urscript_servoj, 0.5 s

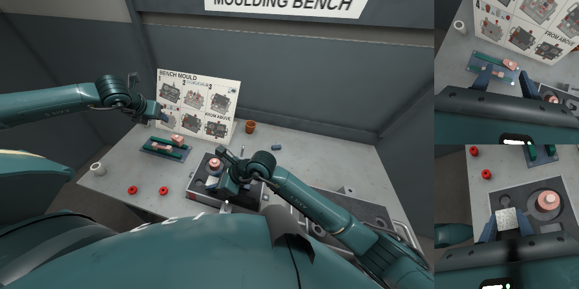R joints 39 14 -67 104 -126 67 -18, 345 126 100, 0 64 -77, 100 1 1, 39. L joints 74 85 -81 123 -123 62 55, 462 382 222, 57 8 -82, 15 -99 1, 56. Torso joints 436. Base. Camera 104 26 582, 63 22 -74, 33 -95 0
servoj([0.6785, 0.2364, -1.1712, 1.8139, -2.2038, 1.1682, -0.3223]) # right
rq_move(165) # right
servoj([1.2877, 1.4798, -1.4119, 2.1495, -2.1520, 1.0844, 0.9670]) # left
rq_move(126) # left
set_torso([0.436])
set_base([0.000, 0.000, 0.0000])

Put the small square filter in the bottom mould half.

servoj([0.6707, 0.2394, -1.1764, 1.8047, -2.2094, 1.1548, -0.3294]) # right
rq_move(187) # right
set_base([0.000, 0.000, -0.0001])
